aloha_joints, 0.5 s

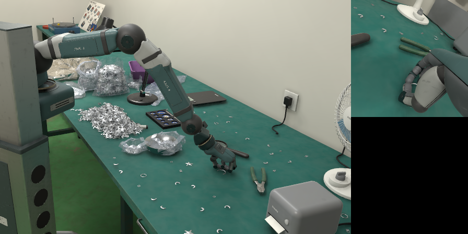R joints 69 69 79 -9 25, 327 -630 -4, 28 -2 -96, 2 -100 2, 0, tips 18 33 105, 20 47 106, 7 44 65. Torso joints 654. Base. Camera -850 -987 715, 83 40 -39, 45 -89 5
[1.210, 1.210, 1.379, -0.164, 0.432, 0.00, 0.018, 0.033, 0.105, 0.020, 0.047, 0.106, 0.007, 0.044, 0.065, 0.654, 0.000, 0.000, 0.000]

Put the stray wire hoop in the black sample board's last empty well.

[1.199, 1.218, 1.320, -0.066, 0.147, 0.00, 0.017, 0.032, 0.105, 0.020, 0.047, 0.106, 0.007, 0.044, 0.065, 0.654, 0.000, 0.000, 0.000]
